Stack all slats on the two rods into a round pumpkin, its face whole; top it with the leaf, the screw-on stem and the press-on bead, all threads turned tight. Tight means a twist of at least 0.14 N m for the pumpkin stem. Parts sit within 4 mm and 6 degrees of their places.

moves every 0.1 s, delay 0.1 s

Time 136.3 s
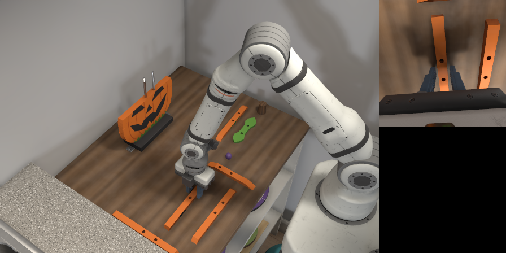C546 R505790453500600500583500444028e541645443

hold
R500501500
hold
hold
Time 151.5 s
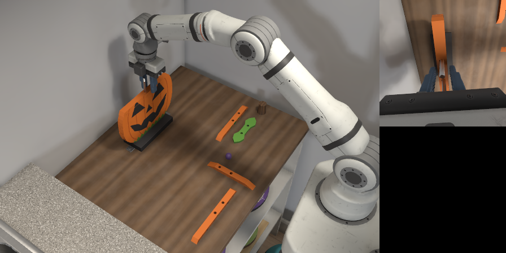C546 R468744525501600499582499442028e541660473

R502452497
R511470481
R522494464
R528511454
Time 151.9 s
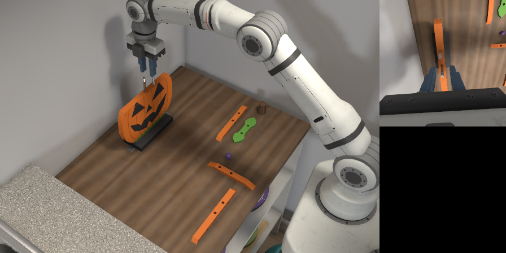C546 R470727522501600500582499442028e545653470

R528518454
R528523456
R527524456
R527524456
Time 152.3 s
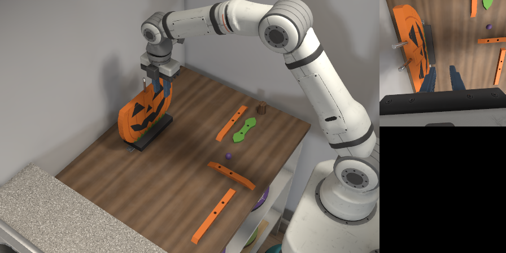C546 R481734503501600500582499442028e555639459

R526524456
R526525457
R527526457
R527527458500500500500
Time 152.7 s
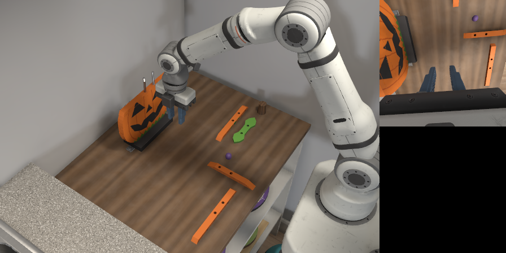C546 R493744485501600500582499442028e561633450

R526527458
R525527458
R525528458
R525529459
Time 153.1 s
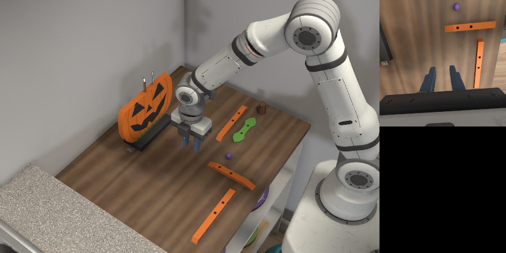C546 R504756468500600500582500442028e563630444

R525530459500499500500
R525530460
R524530462
R520528468
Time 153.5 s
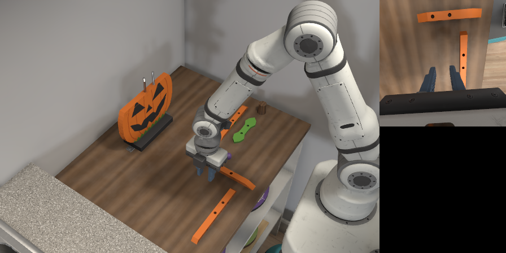C546 R513767453500600501582500443028e561630438

R516526474
R511521481
R507517488
R504509495
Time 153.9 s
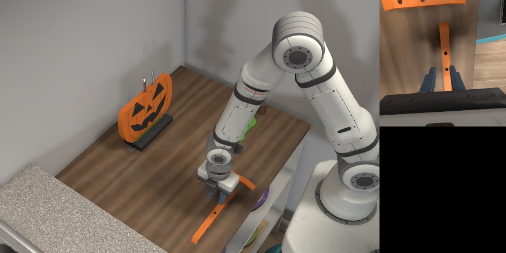C546 R522779439500600501582500443028e554634434

R501503499
R500500500
hold
R500501500
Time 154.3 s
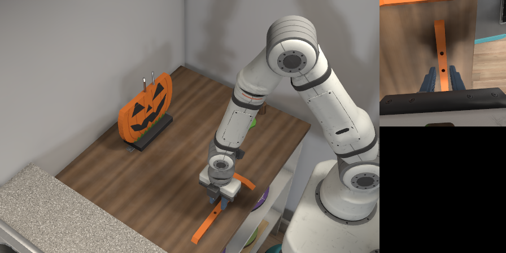C546 R523782438500600500582500443028e552635434

R500510500
R500519499
R499520499
R499515500
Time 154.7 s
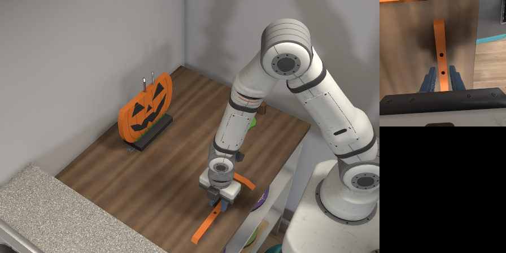C546 R523786438501600500582500443028e548638434

R501509500
R501505500500501501485
R500502500
R500501500500500500500
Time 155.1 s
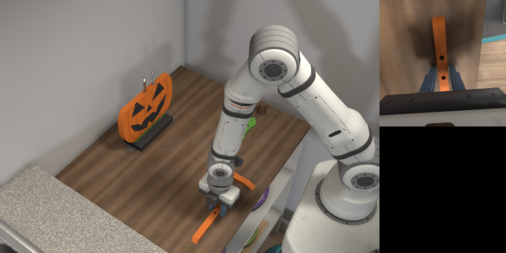C546 R522791438500600500582500443028e544641434

hold
hold
hold
R499487503
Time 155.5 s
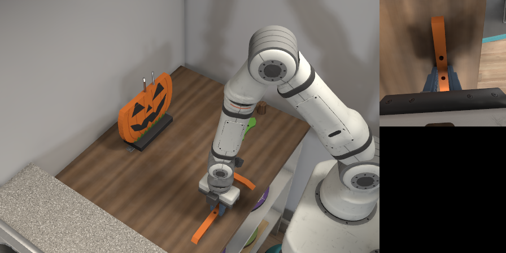C546 R522791438500600500582500443019e544642434

R496473507500500500490
R489464518
R482463529
R477464536501500501500
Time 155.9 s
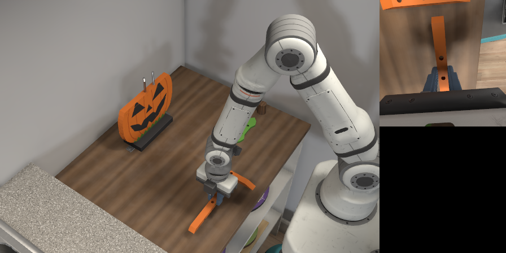C546 R519780443500600500582500443019e551636436

R476465538
R475466538501500502500
R475468539501500502500
R475469540
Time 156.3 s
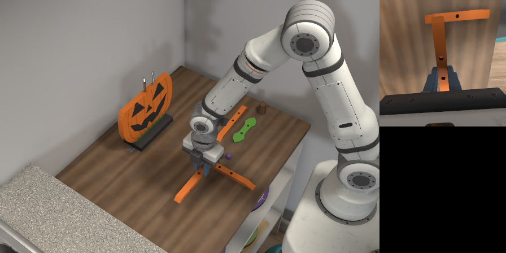C546 R509765458498600501582502443019e560631441

R475470540502500501500
R474470540
R474470540502500502500
R474471541
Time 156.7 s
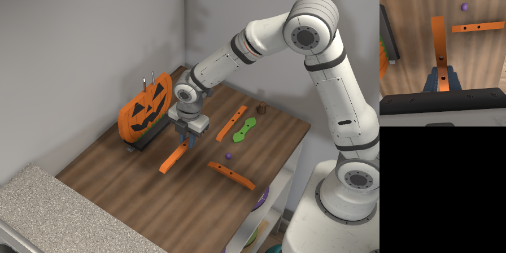C546 R499754473497600502582504443019e563630446

R475471541501500502500
R474472542
R474472542501500501500
R473473542502500502500
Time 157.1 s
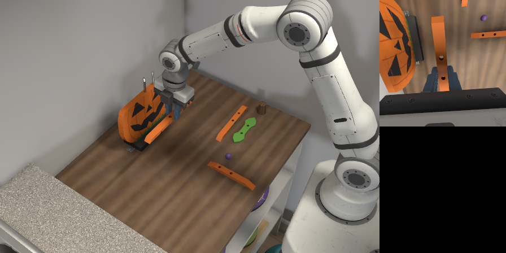C546 R487740492494600504582507443019e561633451

R473474541
R474475542
R474477541501500501500
R477482537
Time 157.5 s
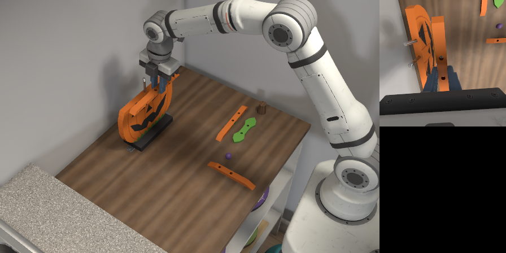C546 R477731508493600505582509443019e555639459

R481486531501500501500
R486494524
R490500516
R494502508
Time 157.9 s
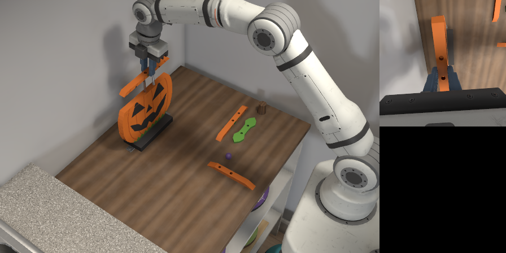C546 R468725522492600506582510443019e549647466

hold
hold
hold
hold
R500504499
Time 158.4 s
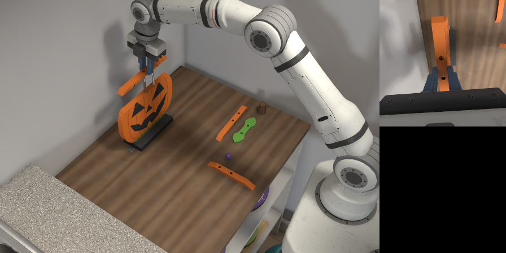C546 R467726523492599506582510443019e547650468

R500508499
R500512500500501501500
R500512500
R501509499500500500500
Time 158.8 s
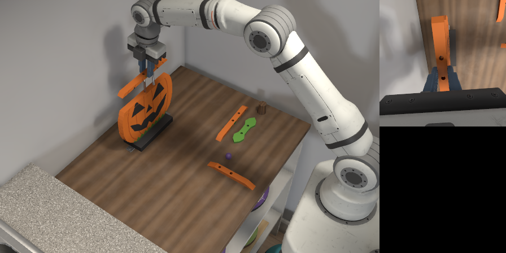C546 R467729523491599506581511443019e547650468

R502507499
R502505499
R502506499499500499500
R501508499496500495500
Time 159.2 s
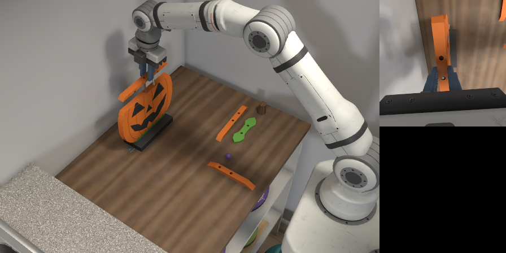C546 R467732523491599506581511443019e547650468

R501514500494500491500
R500520500495500492500
R500523500
R500519500
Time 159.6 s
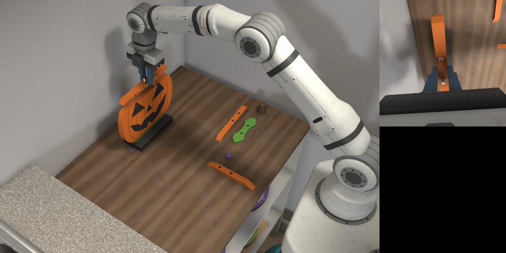C546 R467737523500600500582500442019e542657471

R500512500500500501510
R500505500500500500509
hold
hold
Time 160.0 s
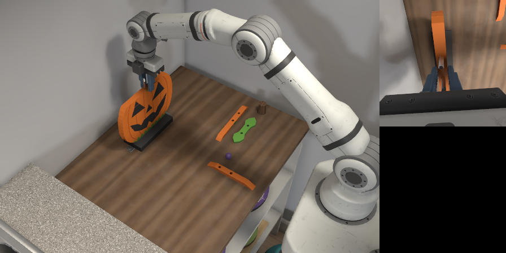C546 R467743523500600500582500442025e541659472

hold
hold
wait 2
R500484500
R501468500
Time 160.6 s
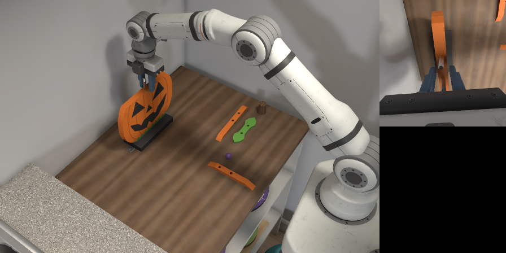C546 R467743523501600500582500442028e541659472

R506457501
R513459502
R529480505500499500500
R545504507
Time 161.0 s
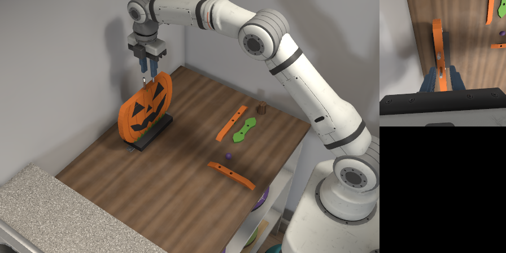C546 R471727524500600500582500442028e545654471

R552520508
R551525508
R550527507500499500500
R549528507
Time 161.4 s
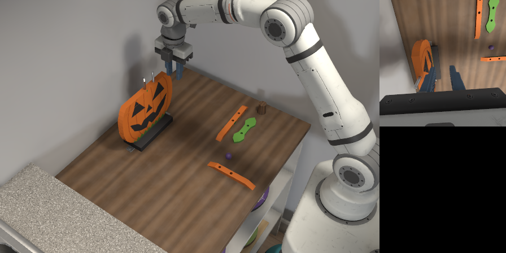C546 R492735527500600500582500443028e556644470

R548529507
R547531507
R547532507500499500500
R546533507
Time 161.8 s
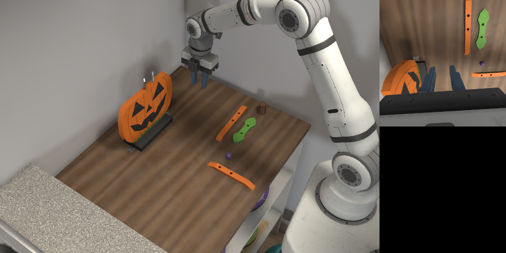C546 R509746530500600500583500444028e565640472

R544535507
R543537507
R541538506500499499500
R538538506
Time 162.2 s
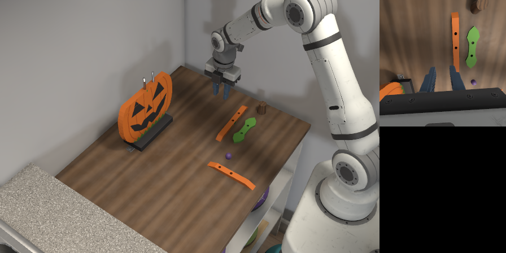C546 R530763534499600500583500445028e570640477

R530537505
R523533503
R514527501
R507521501
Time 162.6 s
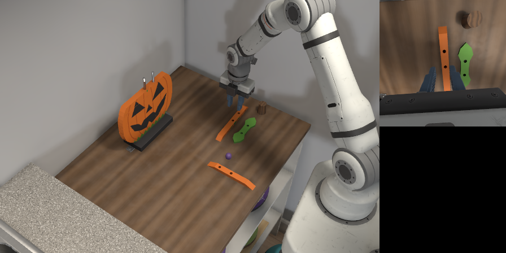C546 R542778535500600500584500445028e572645485

R503512501
hold
hold
hold
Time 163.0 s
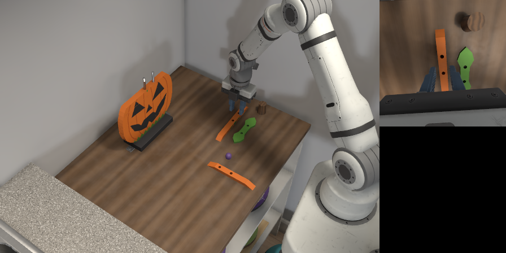C546 R543782536500600500584500445028e571648488

R499510499
R500519499
R500521499
R500516500
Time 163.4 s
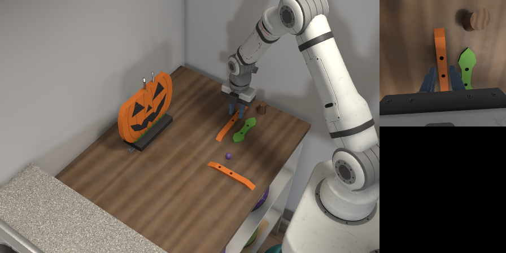C546 R543787536500600500584500445028e570650490

R500509500
R500505500500500500485
hold
R500501500
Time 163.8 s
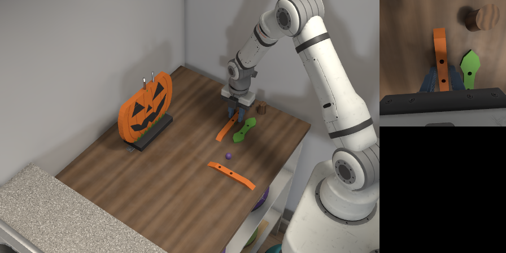C546 R543791536500600500584500445027e568653492

hold
hold
hold
R498487500
R495473499500500500490
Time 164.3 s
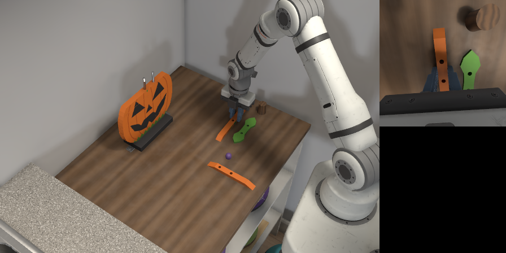C546 R543791536500600500584500445019e568654492

R485462497
R475459496501500501500
R467458496
R465459495501501502500
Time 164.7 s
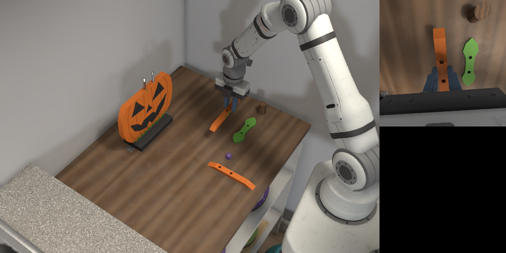C546 R535775534500600501584501445019e569646485

R463460495
R462461495501501502500
R462462495501500502500
R462463495501500502500
